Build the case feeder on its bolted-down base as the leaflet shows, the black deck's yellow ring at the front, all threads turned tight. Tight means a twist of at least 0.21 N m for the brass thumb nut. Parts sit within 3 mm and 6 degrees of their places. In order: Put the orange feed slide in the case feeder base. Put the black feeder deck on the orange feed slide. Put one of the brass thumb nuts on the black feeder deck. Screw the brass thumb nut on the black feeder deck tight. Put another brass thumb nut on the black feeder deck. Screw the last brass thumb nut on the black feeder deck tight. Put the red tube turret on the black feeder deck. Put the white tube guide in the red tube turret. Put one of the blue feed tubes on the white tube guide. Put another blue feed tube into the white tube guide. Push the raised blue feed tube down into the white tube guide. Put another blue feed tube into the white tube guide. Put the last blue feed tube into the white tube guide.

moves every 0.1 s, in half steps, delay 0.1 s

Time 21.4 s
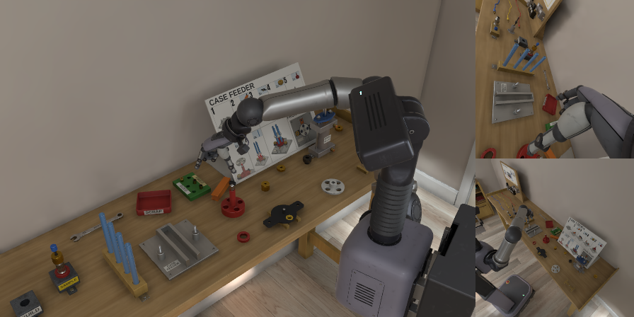C537 R479700510500600500403500523061t512489603i513588604m505537562r491534555e575648508

hold
hold
hold
hold
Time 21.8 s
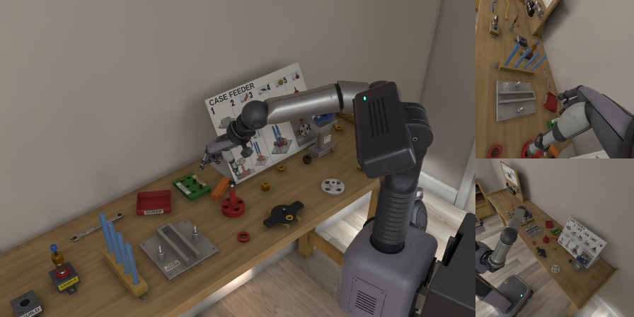C537 R480701509500600500403500525061t512489603i513588604m505537562r491534555e577648504

hold
hold
hold
R498512516t501502501i500498501
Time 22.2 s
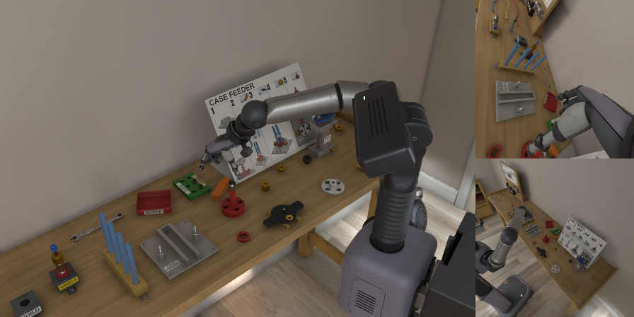C537 R480700509500600500403500525061t512489603i513588604m505537562r491534555e577648504

R498526534500502500500t501510501i500490501
R497546560500506500500t500512501i500488501
R497560578500508500500t500512501i500487500
R495570592500508500500i500488500
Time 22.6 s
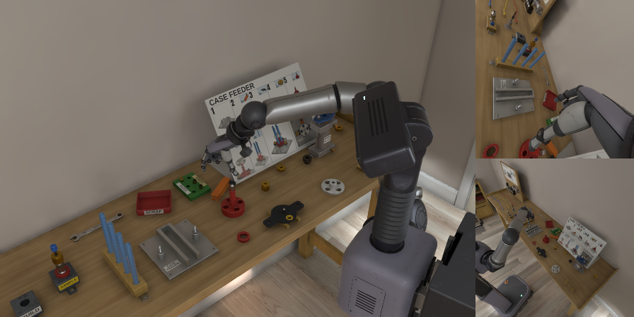C537 R480704514500600500404500526049t513496605i513579605m505537562r491534555e577649506

R497574598500508500500t500506499i500488500
R497576598502508500500t500509499i500495500
R497576598502508500500t500510500i500495500
R495576598502508500500t500510500i500496500
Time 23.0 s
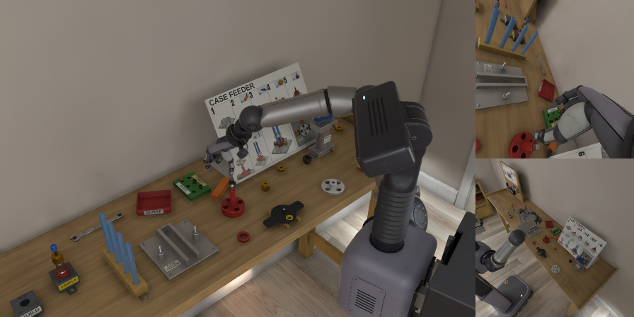C537 R479717531500600499405500531032t513507605i513566605m505537562r491534555e573656513

R495576598500508500500t500501500i500494500
R495578596500508500500t500501500i500498500
R497580592t500502500i500498500
R497584586502506500500t500509499i500493499m500500498r500500499
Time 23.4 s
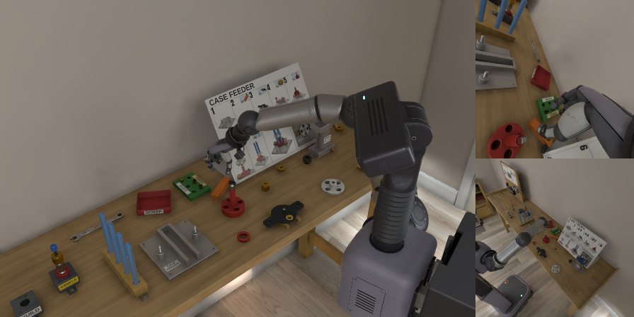C537 R478731548500600499407500535023t513513605i513561605m505537562r491534555e568666520

R497586580502506500500t500502500i500499500m500499500r501500500
R497578566502506502500t500501500i500502500r500500501
R498568554502506500500t500498500m500500501r500500501
R500550538
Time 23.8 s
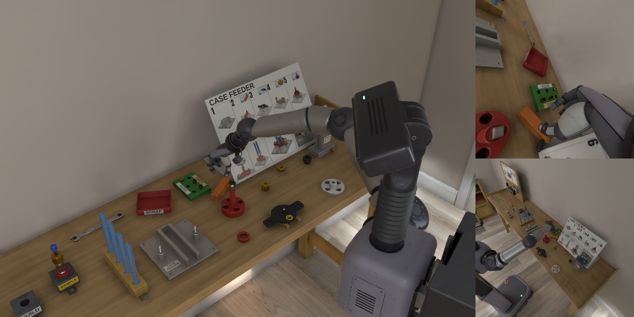C537 R477746563500600500408501539018t513518604i513559605m505536562r492534555e563679525

R500536526
R500520512
R500508504
hold
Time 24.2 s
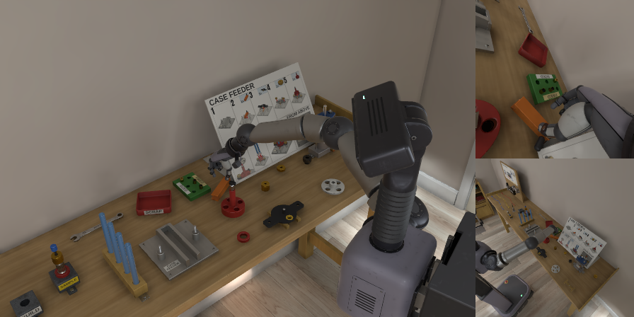C537 R477754569501600500408501540020t513517604i513562605m505536562r492534556e560686526

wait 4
R498496498
hold
hold
hold
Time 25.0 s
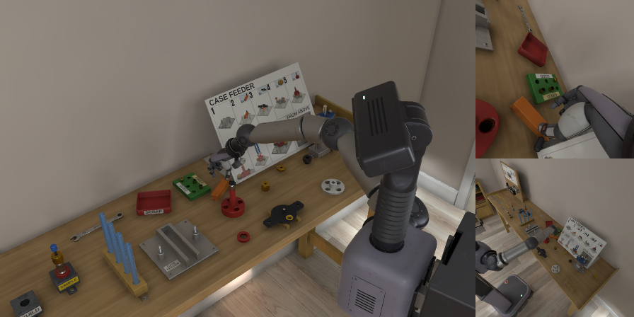C537 R477754569500600500408500540020t513517604i513562605m505537562r492534556e560686526

R502512496500500502500e506510506
R506526494e506514508
R506542494e504522508
R506546494
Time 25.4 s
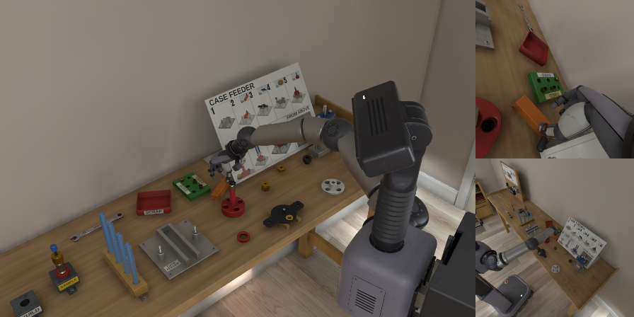C537 R477757569500600500408500540020t513517604i513562605m505537562r492534556e561688527

R502540496
R502528498
R500514498
hold
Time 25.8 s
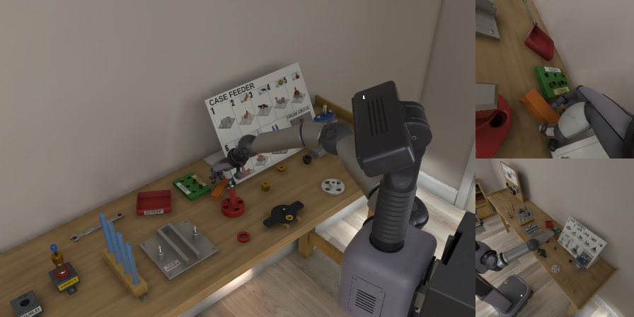C537 R478763569500600500408500540020t513517604i513562605m505537562r492534556e560691528

hold
hold
Rt500505500i500496500
hold
Rt500505500i500496500
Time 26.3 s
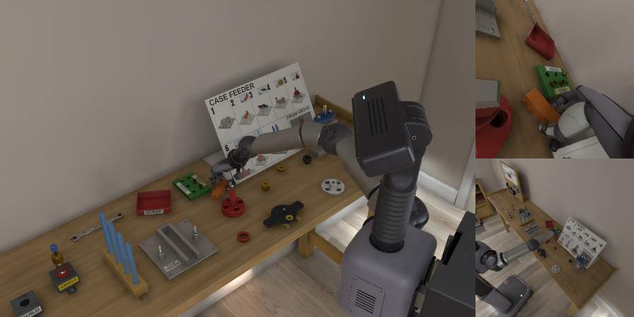C537 R478764569500600500408500540017t513519604i513560605m505537562r492534556e560691528

Rt500504500i500495500
Rt500504500
Rt500501500i500495500
Rt500504499i500496499r500500499
Rt500509497i501491497m500500498r500500497
Rt501515496i502487496m500500497
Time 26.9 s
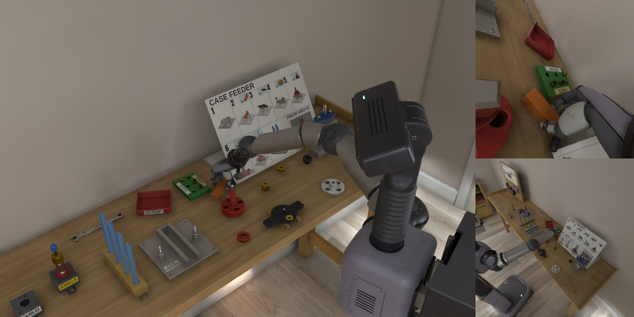C537 R478764569500600500408500540011t513522604i513555606m505537562r492534555e560691528

R500488492t501514496
R498474486t501514496i502487496m500500497r500500498
R500454480500498500500r500500498
R508440476m500500497r500500498
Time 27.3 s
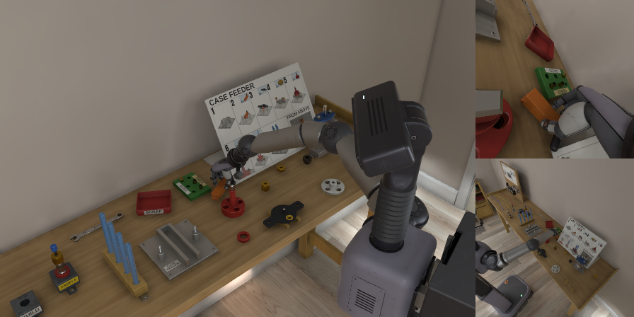C537 R477762568500600500408500540010t513524604i513555605m505537559r492534552e560690527

R534434476500494498500
R562436477500492500500m500500497r500500498
R588448479500486500500
R604462483500482500500
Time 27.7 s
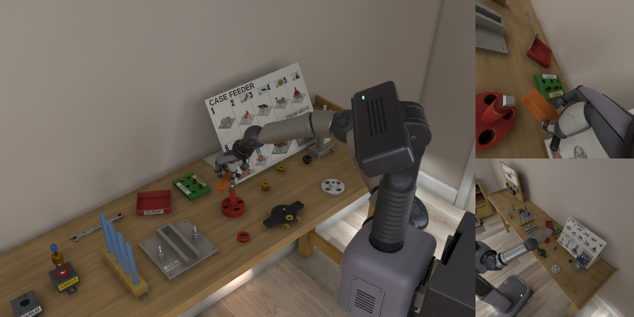C537 R484751564500600500407500537010t513524604i513555605m505537555r492534550e567681527

R610476491500476500500m500501498r500501498
R612488499500472500500
R612500511500468498500
R612510519500464498500
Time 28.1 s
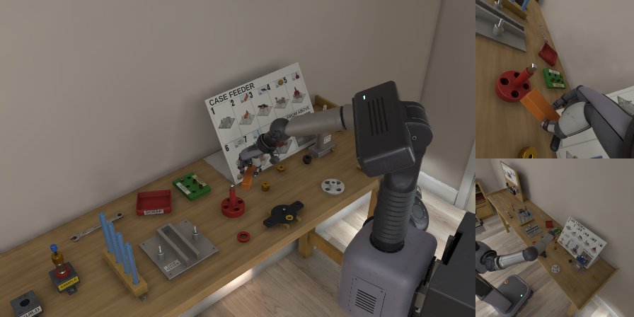C537 R503748563499600500403499523010t513524604i513555605m505538553r492535548e587679530

R612514523500462498500m500500499r500501499
R610516523498462500500
R606516521500462500500
R600520521500466500500
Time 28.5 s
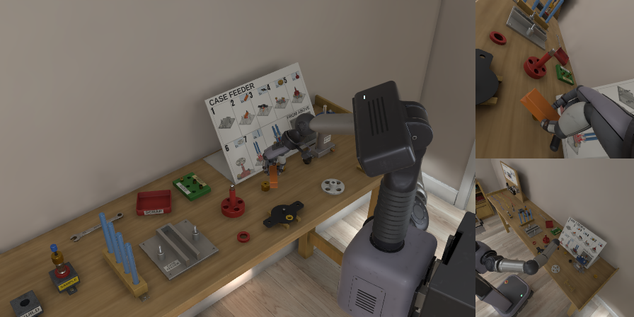C537 R522750568500600500400500501010t513524604i513555605m506538552r492536547e605689531

R576532515500472500500
R552542510500482500500
R524542504
R510536502
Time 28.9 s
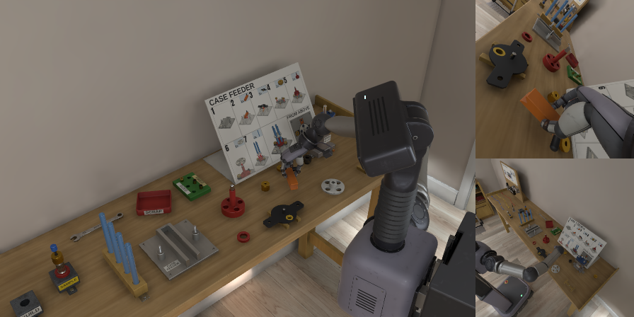C537 R535756571499600500401499485010t513524604i513555605m506538552r492536547e613696530

R502520500
R500510498500500498500
hold
hold
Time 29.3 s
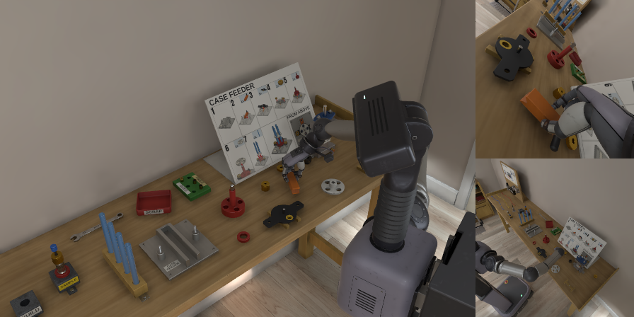C537 R536760571500600500401500485010t513524604i513555605m506538552r492536547e612697530

hold
R500502498
R500506498
R500512498
R498514498
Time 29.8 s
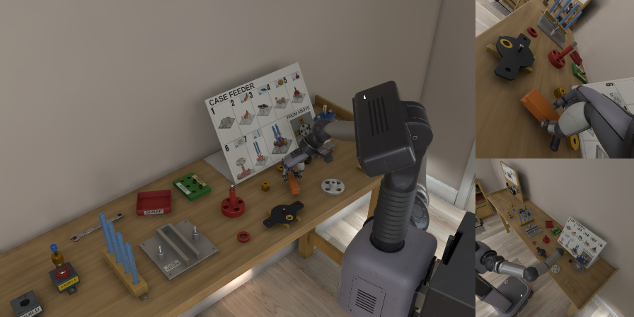C537 R536761571500600500401500485010t513524604i513555605m506538552r492536547e612697531

R498512498
R498508498
R500504498
hold
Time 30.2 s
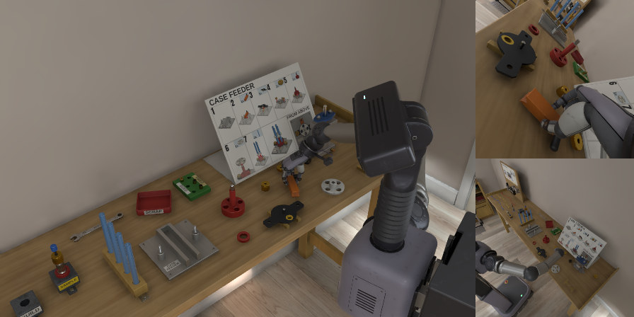C537 R536764571500600500401500485010t513524604i513555605m506538552r492536547e611697531

Rt503513497
hold
hold
Rt500507498i501493498
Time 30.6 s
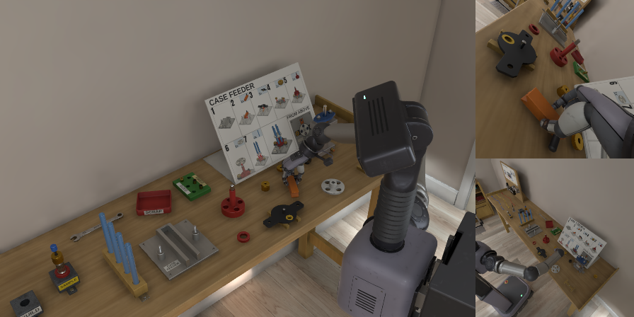C537 R536764571500600500401500485010t514524604i513555605m506538552r492536547e611697531

Rt499500500i501500500
Rt499498500i500502500
Rt499497500i500503500
Rt500497500i500503500
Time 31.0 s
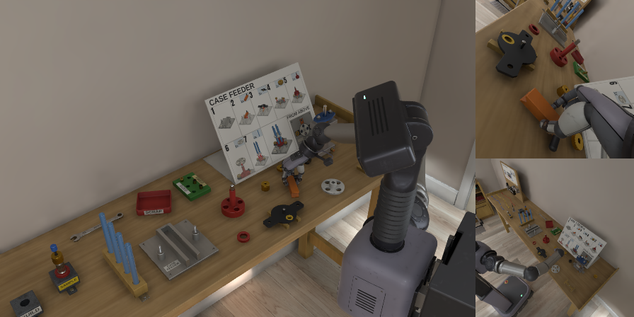C537 R536764571500600500401500485014t513521605i513558605m506538552r492536547e611697531

Rt500497500i500503500
Rm500499504r500499504
Rt499498500m500499505
Ri499501500m500500506r500499505
Rm500500505r500499505
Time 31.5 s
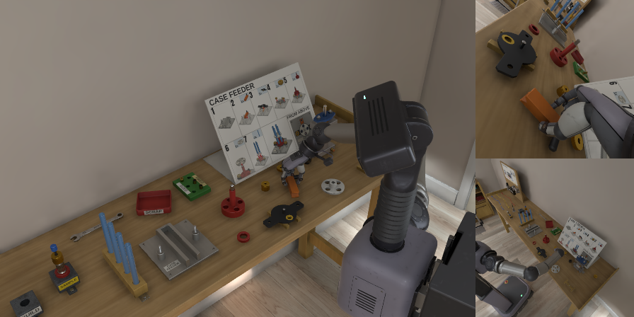C537 R536764571500600500401500485017t513518605i513560605m506537556r492535551e611697531

R500490498m500500505
R500478498
R500466500498506502500r500500501
R502464502492516506500
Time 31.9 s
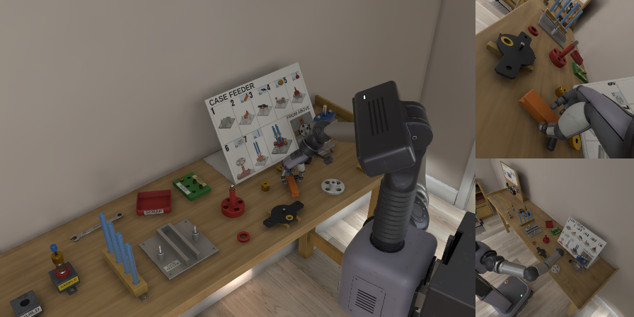C537 R536762571500600500401500485018t512518605i512561605m506537562r492534555e612697531

R506468506488530510500
R508478510484540512500
R508486510480548514500
R508488512478550516500
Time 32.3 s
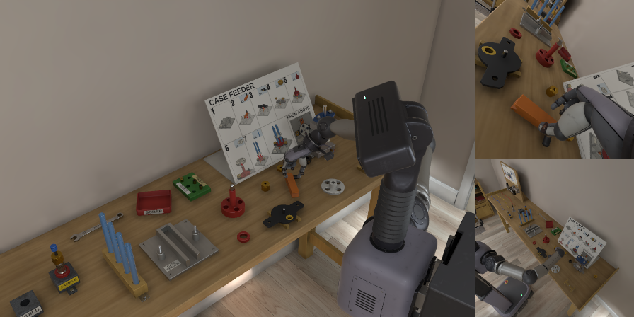C537 R537757572494600493400494503018t512518605i512561605m506537562r492534555e616698529

R508490512478552516500
R510490512480550516500
R510490510480550516500
R510490510480550516500
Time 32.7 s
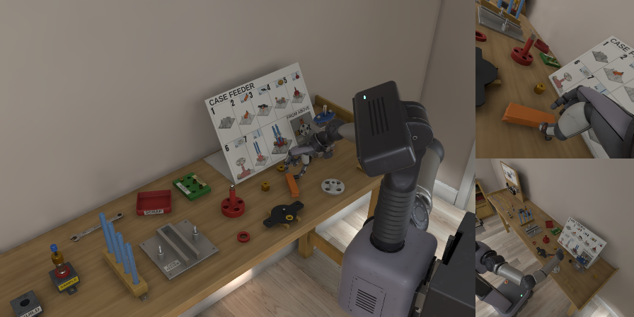C537 R538755575481597484407487535018t512518605i512561605m506537562r492534555e622704527

R508494510480552516500
R508498510480552516500
R508502510478552516500
R510504510478550516500
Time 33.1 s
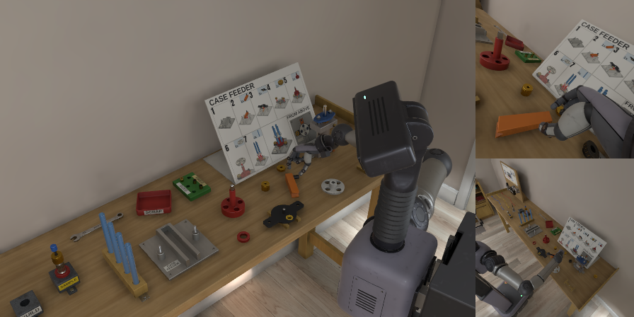C537 R539754576466592480424485563018t512518605i512561605m506537562r492534555e627712523

R510506510478550516500
R510510510480550516500
R508510508480552516500
R508508508478552516500
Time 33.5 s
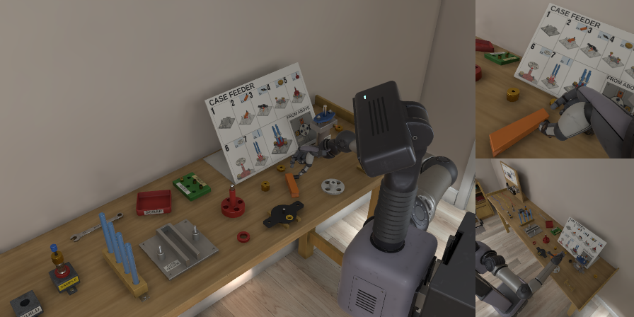C537 R541756579451585482448489584018t512518605i512561605m506537562r492534555e631716520

R506508508480548514500
R506506506482544514500
R504504506486536512500
R504504504488528508500
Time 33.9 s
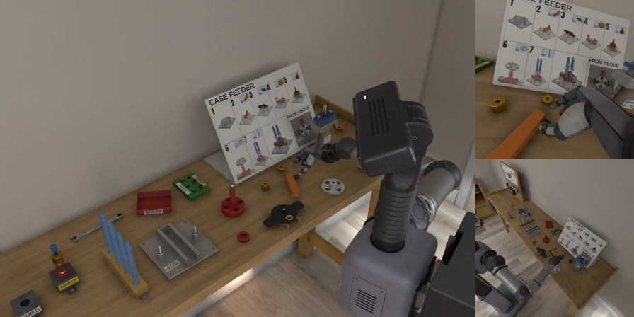C537 R542757580440579487474496597018t512518605i512561605m506537562r492534555e633718517

R502502502492518504500
hold
hold
hold
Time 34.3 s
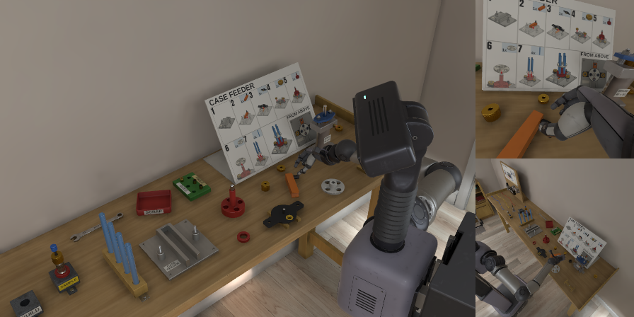C537 R542757581437577490485500599018t512518605i512561605m506537562r492534555e634719517

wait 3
R498500500
hold
hold
R498500498
hold
hold
R500510496
R500520496
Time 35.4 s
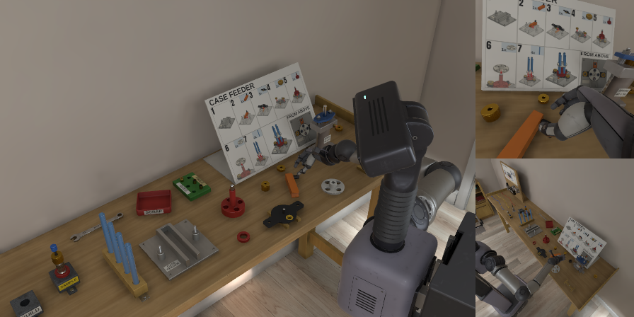C537 R542758581437577490485500599018t512518605i512561605m506537562r492534555e633718517

R500530496
R498532496
R498528496
R498520498500500502500
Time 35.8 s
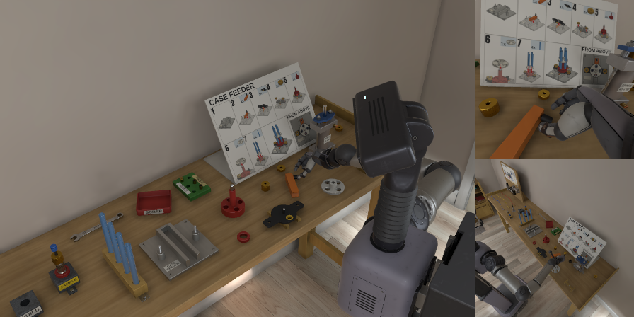C537 R542762581437577490485500599018t512518605i512561605m506537562r492534555e633718517

hold
R500504498
hold
hold
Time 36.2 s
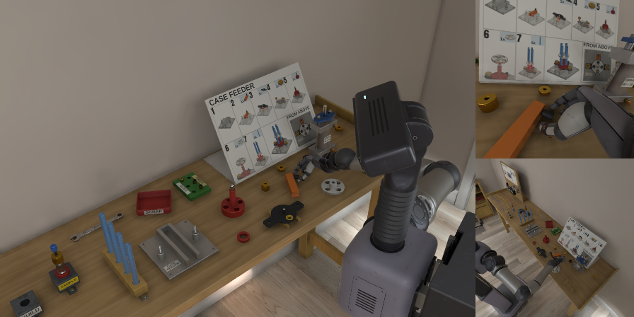C537 R542765581436576490485500599018t512518605i512561605m506537562r492534555e633718518

hold
Rt500505500i500495500
hold
Rt500505500i500494500
Rt500505500i500494500
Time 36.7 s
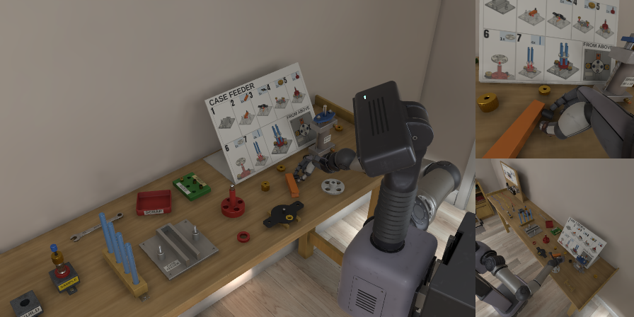C537 R542765581436576490485500599014t513521605i512558605m506537562r492534555e633718517

Rt500504500i500494500
Rt500504500i501494500
Rt500505500i501494500
Rt500505500i501494500
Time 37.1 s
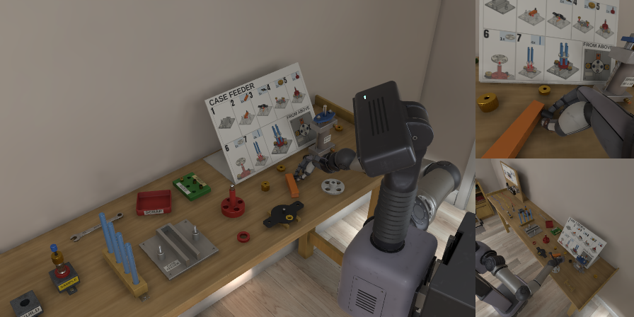C537 R542765581436576490485500599005t513526605i513551606m506537562r492534555e633718517

Rt500503499i500496499
Rt500507497i501492496m500500499r500500499
Rt501512495i502487494m500500497r500500497
Rt501513495
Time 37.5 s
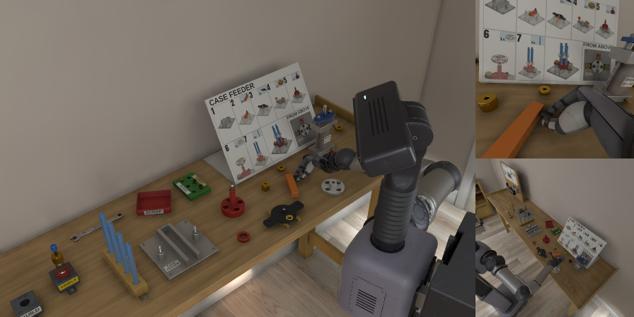C537 R542765581436576490485500599004t513527605i513549606m506537562r492534555e633718517

R498498498500500498500t501513496i502488496m500500497
R496494500500500492500m500500497r500500498
R494492500502500484500r500500498
R490488498504500472500m500500497r500500498
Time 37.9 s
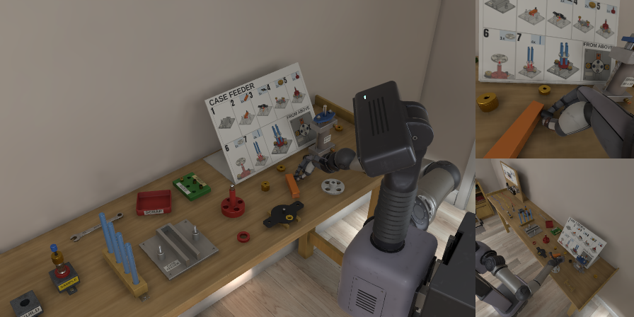C537 R542765581437577490485500599003t513528604i513549605m506537558r492534552e633718518

R488484498506500464500
R486482496506500460500m500500498r500500498
R486480496506500458500t502512496m500500498
R484482496506500456500
